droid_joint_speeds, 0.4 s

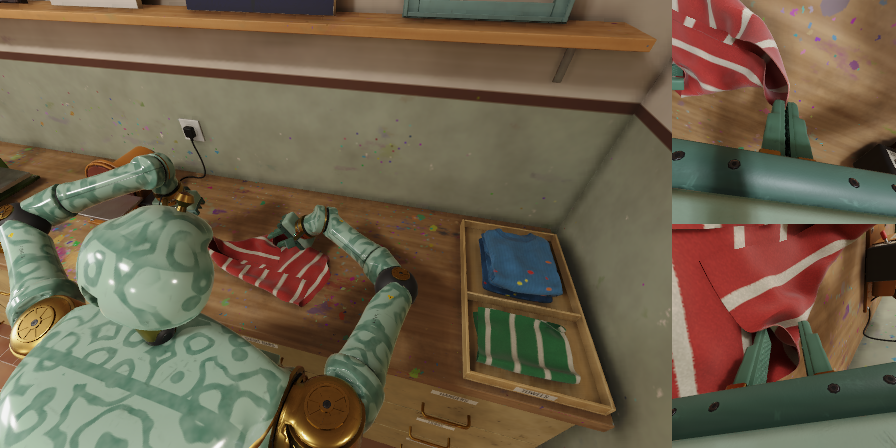R joints 92 16 -85 73 -79 55 -154, 586 93 32, -1 79 -61, -1 61 79, 31. L joints 119 64 -89 117 132 -109 -81, 488 278 133, 18 -8 -98, -16 98 -11, 2. Torso joints 220. Base. Camera -9 -299 738, 70 23 -68, 30 -95 -1

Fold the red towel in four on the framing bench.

[-0.10, 0.00, 0.14, -0.22, 0.15, 0.10, -0.37, 0.72, 0.00, 0.00, 0.00, 0.00, 0.00, 0.00, 0.00, 1.00, 0.000, 0.000, 0.000, 0.000]
